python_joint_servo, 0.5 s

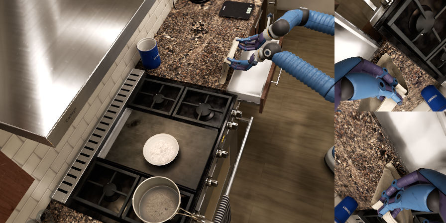R joints 77 70 -39 114 44 -99 -125, 748 -615 1109, 84 -55 -3, -6 -3 -100, 0, tips 14 36 144, 25 46 143, 6 48 144, -10 43 138. L joints 116 -14 -90 58 -102 48 34, 857 -516 1102, 67 -74 -2, 1 -1 100, 0, tips 14 -36 143, 24 -49 143, 6 -50 142, -11 -44 138. Torso joints 206. Camera 1418 565 2310, -9 -61 -79, -92 36 -17
right.servo_j([1.350, 1.218, -0.687, 1.990, 0.761, -1.730, -2.175])
right.gripper.move(0.000)
right.move_thumb(0.014, 0.036, 0.144)
right.move_index(0.025, 0.046, 0.143)
right.move_middle(0.006, 0.048, 0.144)
right.move_ring(-0.010, 0.043, 0.138)
left.servo_j([2.019, -0.251, -1.571, 1.010, -1.778, 0.837, 0.596])
left.gripper.move(0.000)
left.move_thumb(0.014, -0.036, 0.143)
left.move_index(0.024, -0.049, 0.143)
left.move_middle(0.006, -0.050, 0.142)
left.move_ring(-0.011, -0.044, 0.138)
torso.move(0.206)

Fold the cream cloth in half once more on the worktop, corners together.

right.servo_j([1.435, 1.172, -0.666, 1.935, 0.809, -1.814, -2.230])
right.move_thumb(0.017, 0.062, 0.139)
right.move_index(0.020, 0.033, 0.135)
right.move_middle(0.005, 0.037, 0.138)
right.move_ring(-0.010, 0.041, 0.137)
left.servo_j([2.062, -0.269, -1.517, 0.949, -1.692, 0.924, 0.513])
left.gripper.move(0.001)
left.move_thumb(0.015, -0.048, 0.142)
left.move_index(0.022, -0.042, 0.140)
left.move_middle(0.006, -0.044, 0.140)
left.move_ring(-0.011, -0.043, 0.138)
